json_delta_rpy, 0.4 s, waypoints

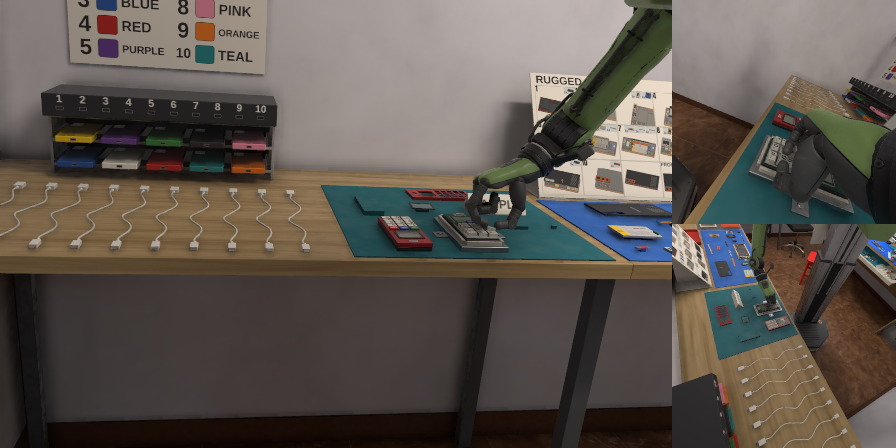R 187 -441 26, 10 28 -95, 95 27 18, 4, tips 18 33 107, 19 59 108, 6 45 65, -10 42 58. Base. Camera 272 625 355, 16 -94 -31, -98 -19 7

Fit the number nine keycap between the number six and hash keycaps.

{"arm": {"position": {"x": -1.6, "y": -1.8, "z": -0.2}, "rotation": {"roll": 0.1, "pitch": 0.1, "yaw": 0.1}, "grip": 0.00, "thumb": {"thumb_x": 0.0, "thumb_y": 3.7, "thumb_z": -2.1}, "index": {"index_x": 0.7, "index_y": -5.0, "index_z": -2.5}, "middle": {"middle_x": 0.0, "middle_y": 0.1, "middle_z": 0.0}, "ring": {"ring_x": 0.0, "ring_y": -0.8, "ring_z": 0.7}}, "base": {"forward": 0.2, "left": 0.0, "turn_left": 0.0}}
